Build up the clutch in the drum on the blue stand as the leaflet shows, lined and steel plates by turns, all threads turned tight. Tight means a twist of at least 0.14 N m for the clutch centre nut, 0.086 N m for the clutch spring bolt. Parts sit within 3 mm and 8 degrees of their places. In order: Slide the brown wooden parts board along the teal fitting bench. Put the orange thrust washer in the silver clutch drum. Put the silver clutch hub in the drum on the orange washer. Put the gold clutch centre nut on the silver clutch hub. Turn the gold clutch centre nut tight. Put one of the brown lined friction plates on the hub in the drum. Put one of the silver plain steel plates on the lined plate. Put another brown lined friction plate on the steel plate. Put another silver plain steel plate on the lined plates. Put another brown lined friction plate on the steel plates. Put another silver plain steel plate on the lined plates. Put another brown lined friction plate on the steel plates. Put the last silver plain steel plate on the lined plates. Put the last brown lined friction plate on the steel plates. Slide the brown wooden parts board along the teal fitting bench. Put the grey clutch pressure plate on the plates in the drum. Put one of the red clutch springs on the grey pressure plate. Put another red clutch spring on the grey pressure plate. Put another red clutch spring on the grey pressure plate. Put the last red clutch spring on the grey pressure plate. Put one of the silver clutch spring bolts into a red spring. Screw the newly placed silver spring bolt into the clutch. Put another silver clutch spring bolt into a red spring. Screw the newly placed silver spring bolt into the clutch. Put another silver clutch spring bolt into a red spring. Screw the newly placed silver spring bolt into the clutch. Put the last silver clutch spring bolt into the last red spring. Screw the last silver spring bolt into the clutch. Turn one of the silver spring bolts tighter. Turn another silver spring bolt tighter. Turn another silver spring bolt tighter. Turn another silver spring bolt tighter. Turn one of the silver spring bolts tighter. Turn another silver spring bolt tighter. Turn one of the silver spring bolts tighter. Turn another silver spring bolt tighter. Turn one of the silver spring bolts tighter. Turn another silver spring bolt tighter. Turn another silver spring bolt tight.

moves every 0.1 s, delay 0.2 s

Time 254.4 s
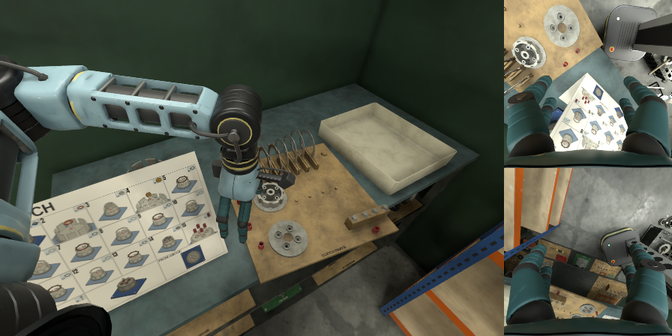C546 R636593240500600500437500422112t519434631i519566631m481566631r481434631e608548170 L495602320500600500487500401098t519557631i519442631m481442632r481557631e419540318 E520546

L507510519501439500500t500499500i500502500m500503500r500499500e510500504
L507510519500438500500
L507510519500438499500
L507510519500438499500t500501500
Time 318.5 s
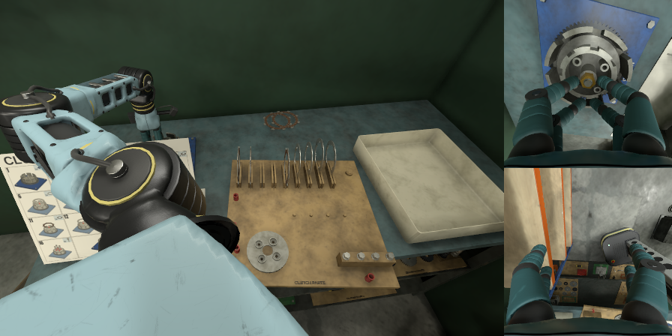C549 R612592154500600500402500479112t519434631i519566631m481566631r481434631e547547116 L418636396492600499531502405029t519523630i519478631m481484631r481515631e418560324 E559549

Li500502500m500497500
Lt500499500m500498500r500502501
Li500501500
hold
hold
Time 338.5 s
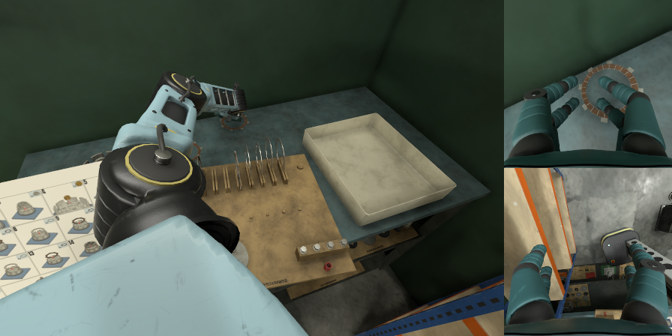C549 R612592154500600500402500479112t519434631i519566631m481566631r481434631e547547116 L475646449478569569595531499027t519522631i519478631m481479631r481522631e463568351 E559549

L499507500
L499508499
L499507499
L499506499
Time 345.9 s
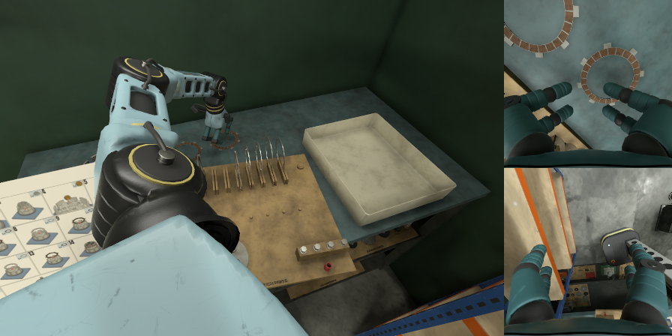C549 R612592154500600500402500479112t519434631i519566631m481566631r481434631e547547116 L470649414499600502527498596032t519523610i519475610m481474611r481526611e449560348 E559549

Lt500497499i500505499m500504499r500497499
Li500502499m500502499r500498499
Lt500496498i500505497m500504497r500496497
L499499499500500500500t500499499i500501499m500502499r500498499
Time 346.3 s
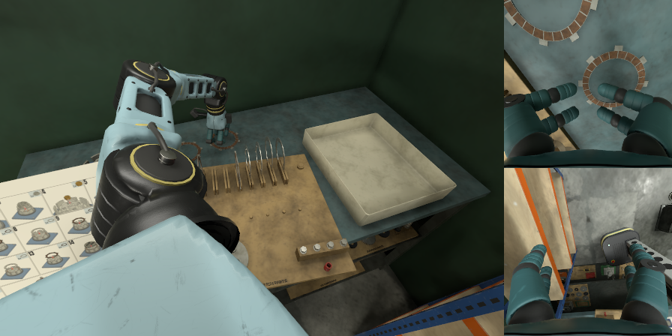C549 R612592154500600500402500479112t519434631i519566631m481566631r481434631e547547116 L470651414500600500517500599020t519518609i519481608m481481609r481520609e450561349 E559549

Lt500501500i500501500m500501500r500498500
Lt500502501r500500501
Li500500501
Lm500500501
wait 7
L500501500
L500503500
L500505500
L499507499
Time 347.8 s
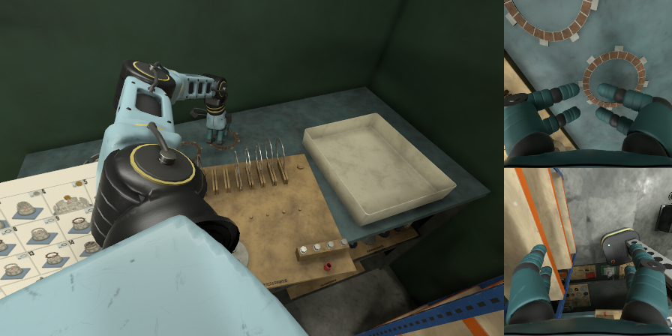C549 R612592154500600500402500479112t519434631i519566631m481566631r481434631e547547116 L470651414500600500517500599020t519518609i519482609m481482609r481518609e450561349 E559549

L499507499
L499508499
L500507499
L500507499500500499500
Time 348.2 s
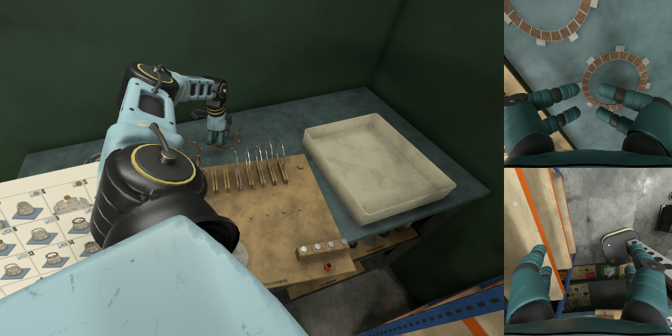C549 R612592154500600500402500479112t519434631i519566631m481566631r481434631e547547116 L470653414500600500517500599020t519518609i519482609m481482609r481518609e451562349 E559549

L500507499
L499507499
L499508499
L499508499
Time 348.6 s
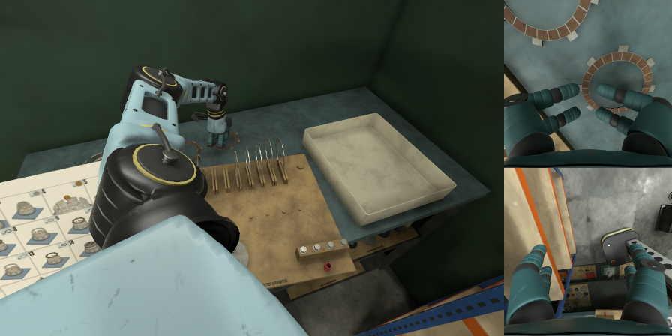C549 R612592154500600500402500479112t519434631i519566631m481566631r481434631e547547116 L470655414500600500517500599020t519518609i519482609m481482609r481518609e453563349 E559549

L500507500
L500507500
L500507499
L499507499
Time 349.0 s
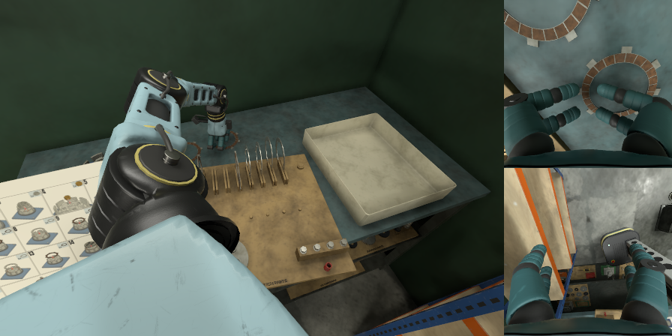C549 R612592154500600500402500479112t519434631i519566631m481566631r481434631e547547116 L470658414501600500517500599020t519518609i519482609m481482609r481518609e454565349 E559549

L499506499
L499506500
L500506500
L500507499
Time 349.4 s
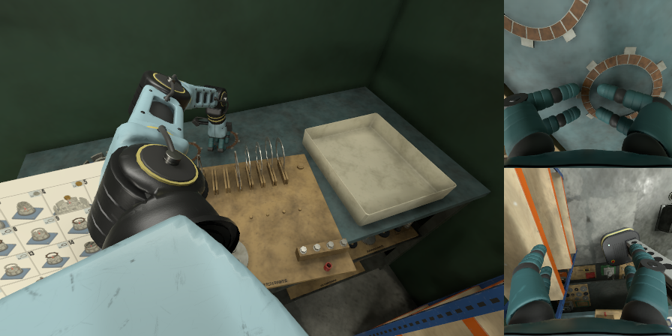C549 R612592154500600500402500479112t519434631i519566631m481566631r481434631e547547116 L470660414501600500517500599020t519518609i519482609m481482609r481518609e455567349 E559549

L500506499
L499504499
L499499499
hold
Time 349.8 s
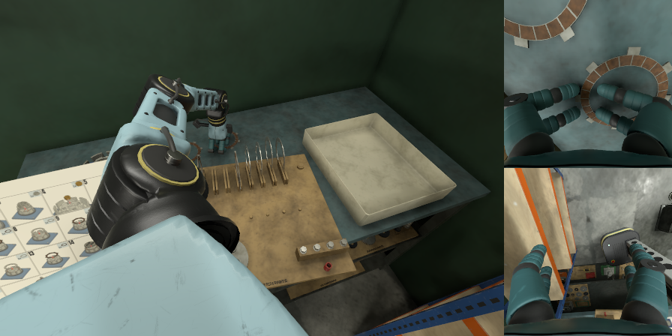C549 R612592154500600500402500479112t519434631i519566631m481566631r481434631e547547116 L470662414501600500517500599019t519518609i519482609m481482609r481518609e457568349 E559549

Li500499501
hold
hold
hold
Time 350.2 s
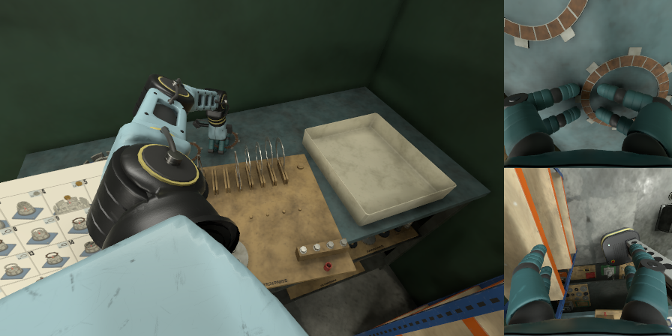C549 R612592154500600500402500479112t519434631i519566631m481566631r481434631e547547116 L470662414501600500517500599020t519518609i519482609m481482609r481518609e456568349 E559549

Lt500498500i500502500m500502500r500498500
Lt500495500i500505500m500505500r500495500
hold
Lt500495500i500505500m500505500r500495500
Lt500495500i500505500m500505500r500495500
Lt500495500i500505500m500505500r500495500
